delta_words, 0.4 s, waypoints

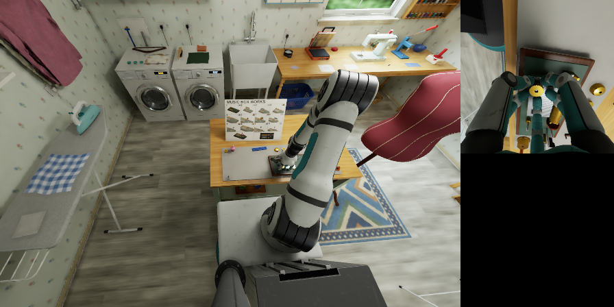R 342 870 459, 0 100 0, 66 0 75, 29, tips 0 -22 147, 21 -7 147, 14 19 147, -13 18 147, -21 -7 147. Base. Camera 941, 1 84 54, 100 -1 0

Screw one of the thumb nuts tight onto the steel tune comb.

R right 0 ccw 49 close 1t500500500i500500500m500500500r499500500l500500500 B500500500
